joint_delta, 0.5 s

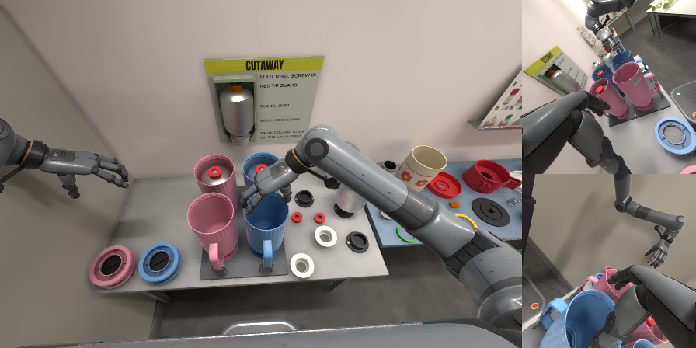R joints 26 42 -36 117 85 -77 -50, 432 -38 339, -4 12 -99, -26 96 13, 96, tips 17 -13 122, 29 106 123, 6 107 125, -13 40 70. L joints 4 57 10 101 92 -90 -60, 479 407 378, 1 0 -100, -32 95 0, 96, tips 17 13 122, 29 -106 123, 6 -107 125, -18 -107 121. Torso joints 802. Base. Camera 125 -4 869, 61 -3 -79, -5 -100 0

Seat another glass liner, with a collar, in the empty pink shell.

R458549548496499523510471t500521502i498479502m500482500r500500497 L500500500501500500500500t500500500i500500500m500500500r500500500 B500500500
